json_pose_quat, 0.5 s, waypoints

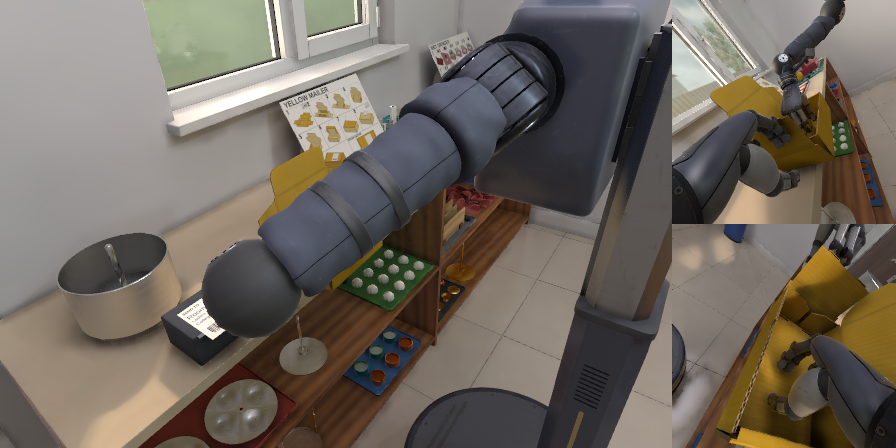R 469 8 797, -1 0 -100, 9 100 0, 38, tips 16 20 124, 23 72 125, 7 73 125, -10 41 66, -22 39 60. L 437 214 879, 14 -49 -86, -30 81 -51, 41, tips 15 -19 124, 24 -75 125, 6 -74 125, -10 -40 66, -21 -39 59. Base. Camera -120 715 1433, 56 -64 -52, -78 -62 -8
{"right": {"position": [0.469, 0.008, 0.797], "rotation": [0.003, -0.043, -0.999, 0.001], "gripper": 0.038, "thumb": [0.016, 0.020, 0.124], "index": [0.023, 0.072, 0.125], "middle": [0.007, 0.073, 0.125], "ring": [-0.010, 0.041, 0.066], "little": [-0.022, 0.039, 0.060]}, "left": {"position": [0.437, 0.214, 0.879], "rotation": [0.026, -0.164, 0.950, -0.263], "gripper": 0.041, "thumb": [0.015, -0.019, 0.124], "index": [0.024, -0.075, 0.125], "middle": [0.006, -0.074, 0.125], "ring": [-0.010, -0.040, 0.066], "little": [-0.021, -0.039, 0.059]}, "base": [0.000, 0.000, 0.000]}

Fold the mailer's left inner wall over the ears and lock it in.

{"right": {"position": [0.466, 0.005, 0.787], "rotation": [0.009, -0.043, -0.999, 0.004], "gripper": 0.036, "thumb": [0.017, 0.023, 0.124], "index": [0.023, 0.072, 0.126], "middle": [0.006, 0.074, 0.126], "little": [-0.021, 0.039, 0.060]}, "left": {"position": [0.446, 0.196, 0.888], "rotation": [0.004, -0.114, 0.965, -0.237], "gripper": 0.042, "middle": [0.006, -0.075, 0.126], "ring": [-0.010, -0.041, 0.066]}}
